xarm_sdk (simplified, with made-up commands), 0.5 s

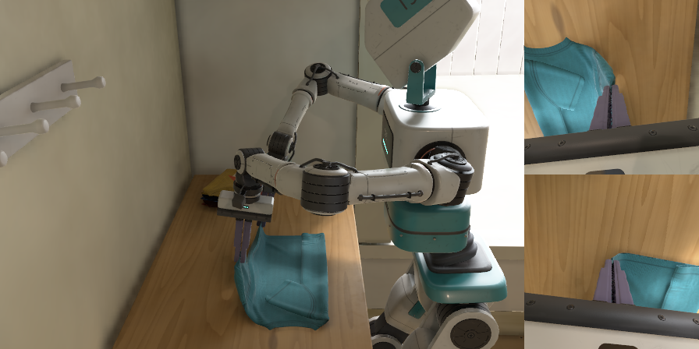R 486 -147 64, 25 0 -97, -97 0 -25, 3. L 512 157 132, 15 0 -99, 99 0 15, 3. Base. Camera 329 1361 887, 9 -91 -40, -100 -8 -4
right.set_servo_cartesian([485.9, -147.0, 64.2, -165.8, -0.2, -90.3])
right.set_gripper_position(18)
left.set_servo_cartesian([511.7, 157.4, 132.2, 171.4, -0.2, 89.9])
left.set_gripper_position(22)
base.move(0.0, 0.0, 0.0)

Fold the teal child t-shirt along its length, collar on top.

right.set_servo_cartesian([460.8, -147.2, 66.5, -157.9, -0.4, -90.4])
right.set_gripper_position(22)
left.set_servo_cartesian([442.1, 157.3, 137.1, 168.0, -0.4, 89.9])
left.set_gripper_position(24)
base.move(-0.2, 0.0, 0.0)
